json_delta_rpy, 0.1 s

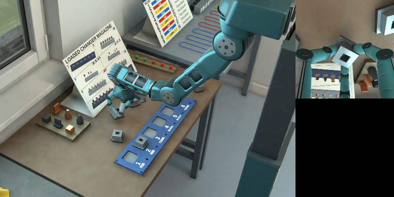R 546 -77 64, 22 10 -97, 42 89 18, 39, tips 0 -25 151, 25 15 152, -26 15 152. Base. Camera -181 1100 1264, 34 -69 -63, -88 -48 5

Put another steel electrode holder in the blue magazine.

{"arm": {"position": {"x": -0.3, "y": 4.8, "z": 2.2}, "rotation": {"roll": 2.3, "pitch": -1.4, "yaw": -7.8}, "grip": 0.17, "index": {"index_x": -1.1, "index_y": -0.5, "index_z": -0.5}, "middle": {"middle_x": 1.0, "middle_y": -0.5, "middle_z": -0.5}}}
